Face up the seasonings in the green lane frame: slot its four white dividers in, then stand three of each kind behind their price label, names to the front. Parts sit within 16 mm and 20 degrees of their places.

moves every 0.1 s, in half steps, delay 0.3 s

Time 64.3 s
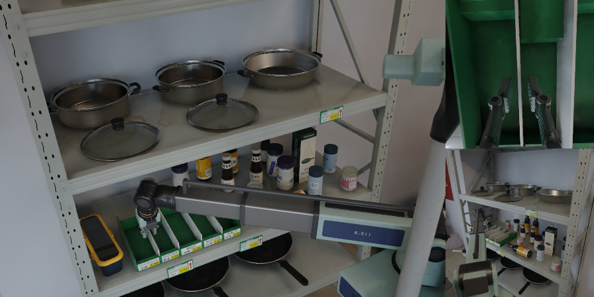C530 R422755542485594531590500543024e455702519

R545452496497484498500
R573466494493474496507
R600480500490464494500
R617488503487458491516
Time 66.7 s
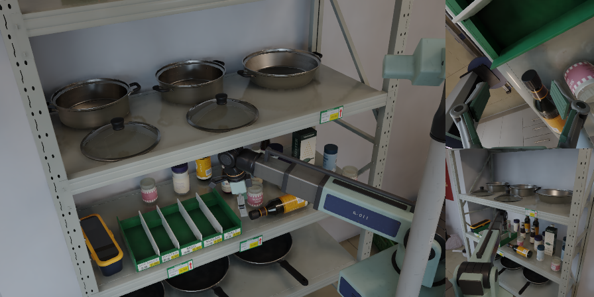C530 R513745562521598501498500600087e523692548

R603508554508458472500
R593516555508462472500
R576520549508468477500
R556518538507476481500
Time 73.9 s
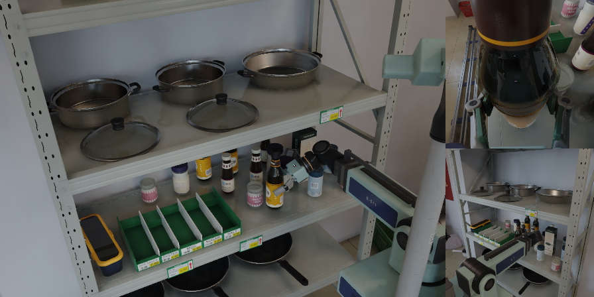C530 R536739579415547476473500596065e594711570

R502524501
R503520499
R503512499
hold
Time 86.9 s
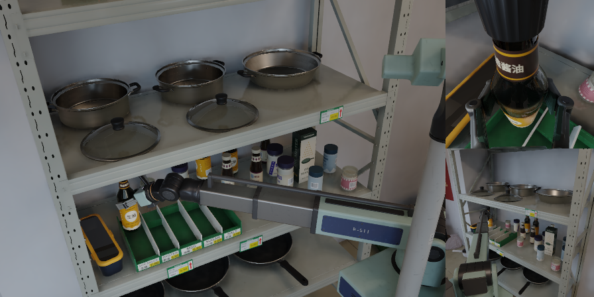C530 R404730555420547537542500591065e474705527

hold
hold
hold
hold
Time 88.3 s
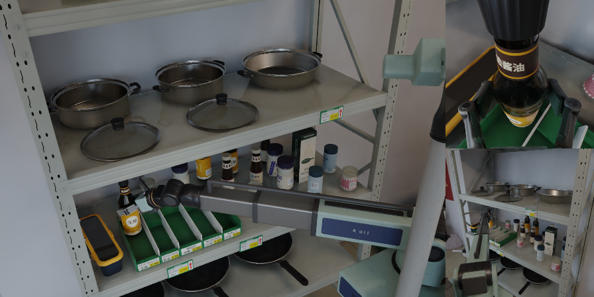C530 R404735555419547536541500591076e474708527

R567448484499500497500
R570460502497498493500
R569480537495496490503
R569496575494494484500
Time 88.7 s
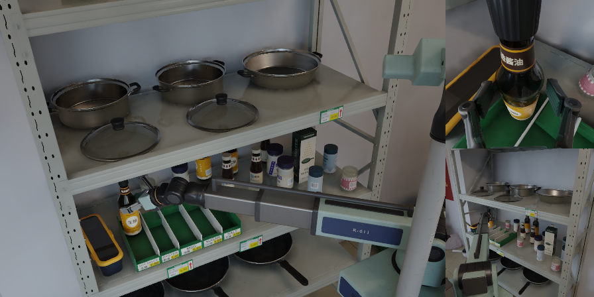C530 R411729552419547536541500591076e481703524

R557512608491492480505
R540526630491492477500
R520534643489492476500
R505538648490494475500
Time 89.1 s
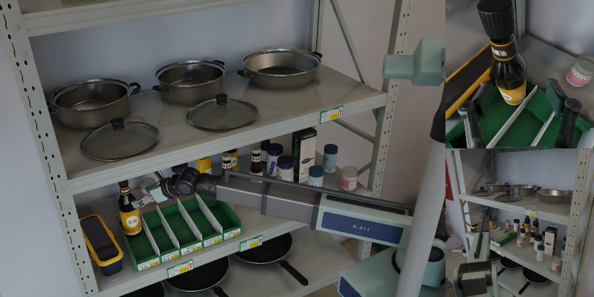C530 R421726558422552534539500592081e489698533

R498536648490496475500
R494534646490496475500
R494526632491496477500
R495518611493496481500
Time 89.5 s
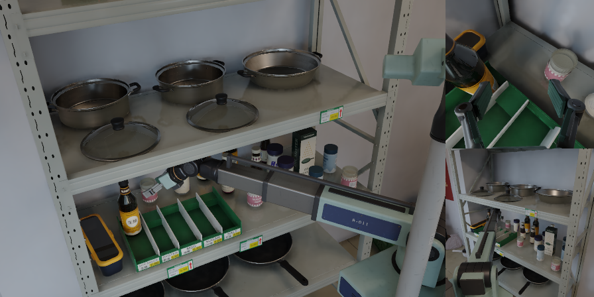C530 R424731579427563528536500593081e487697555

R497510579495498485500
R499504547
hold
hold
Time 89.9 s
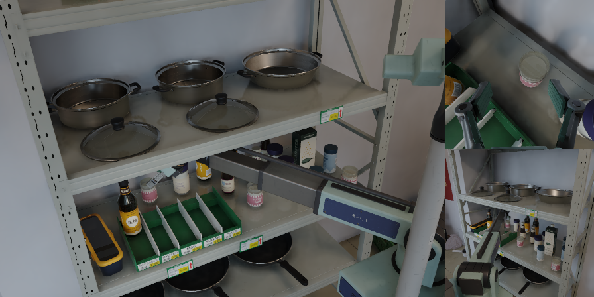C530 R423735599435572523534500594081e481696574

hold
hold
R488514504
R477528509
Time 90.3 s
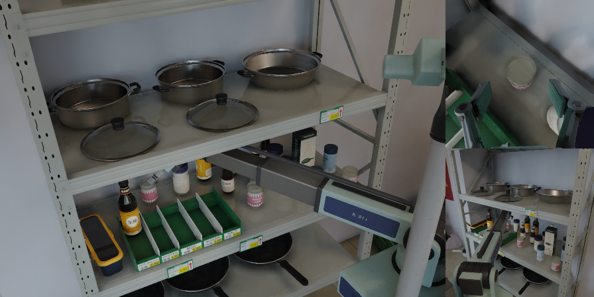C530 R423736603437574523534500594081e480695577

R465544513
R460550515
R461548513
R464542512
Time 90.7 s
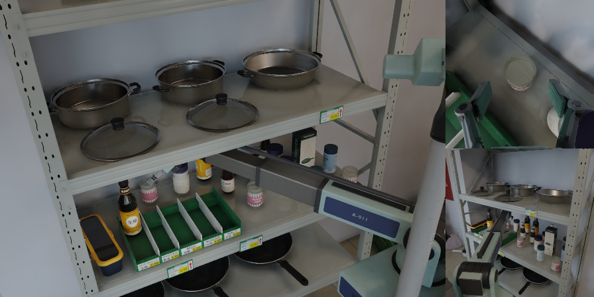C530 R420739604437574523534500594081e477698578

R469536511
R476530508500500500490
R482522505
hold
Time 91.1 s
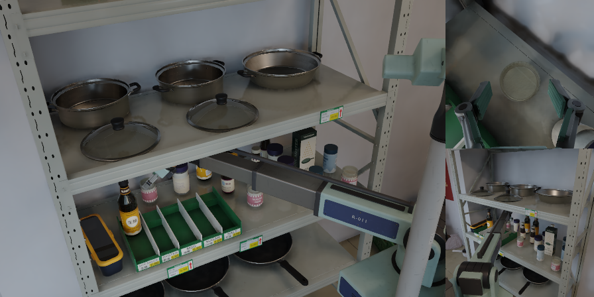C530 R414746606437574523534500594081e472704580

R494504501
hold
R499500502500500500460
R500500500500500500460
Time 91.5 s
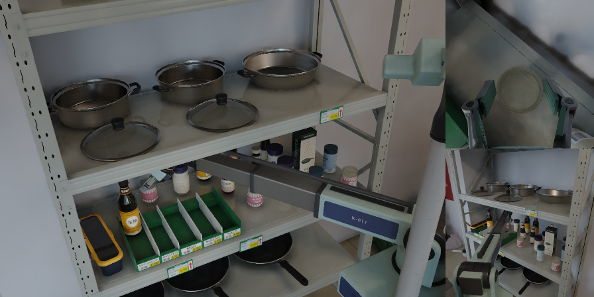C530 R413748607437574523534500594071e470706581

R500500500500500500460
R500500500500500500490
R500500500500500500490
R500500500500500500490
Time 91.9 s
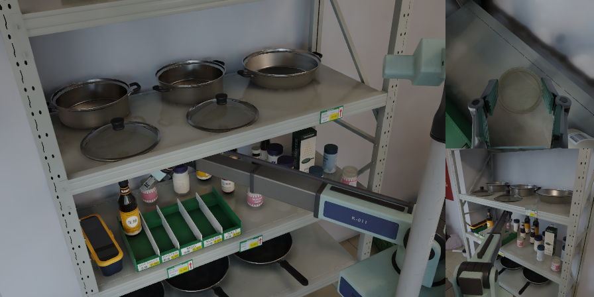C530 R412748607437574523534500594061e470706581

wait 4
R500482500
R504466498
R515454488500502500500
R534454472500504500500
R558460447500508500500
R580464423500512500500
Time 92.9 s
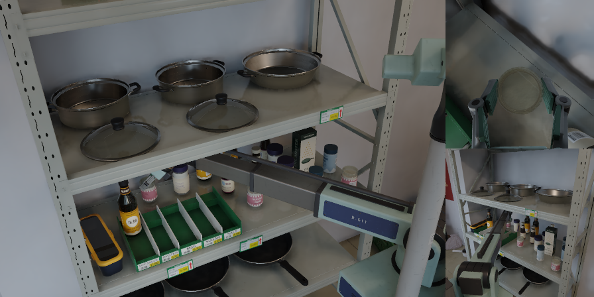C530 R413745606437574523534500594061e470703580

R593466403500518500500
R597470389500522500500
R592472378500526500500
R585472371500528500500
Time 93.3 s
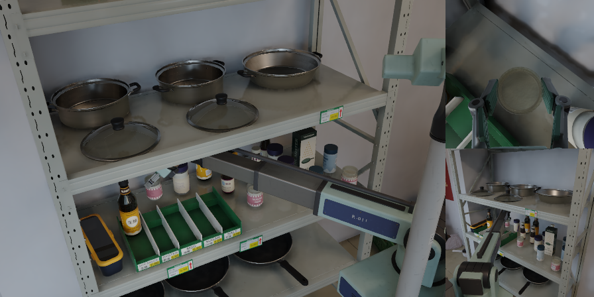C530 R423739597438574526539500592061e479698569

R576472366500532500500
R568474363500534500500
R562476359500538500500
R559476360500540500500
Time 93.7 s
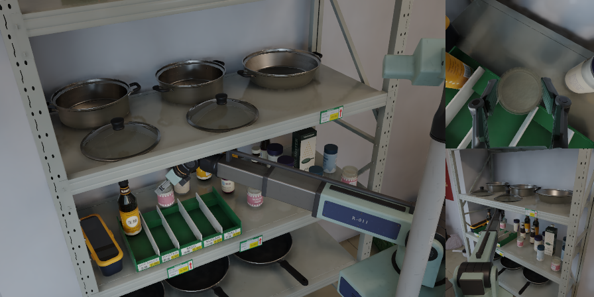C530 R438734576443574536553500585061e491695548

R560476365500542500500
R562476381500544500500
R556482412500540500500
R551488447500536500500
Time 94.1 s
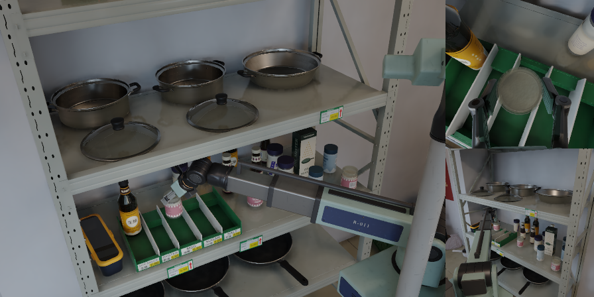C530 R447731554452574547570500572061e497692523

R547494485500534500500
R549498512500534500500
R557498527500540500500
R563500531502546501500
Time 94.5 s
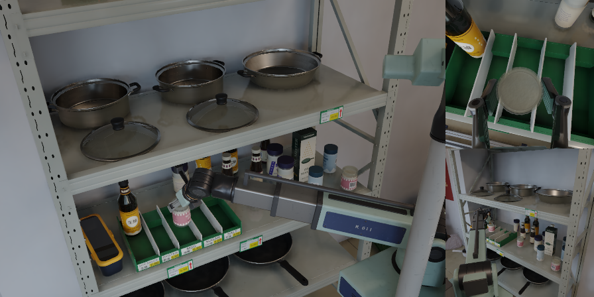C530 R454729546461574554581500559061e500690510

R568500527502550501500
R571500522500552500500
R570498516500552500500
R565498513500550500500
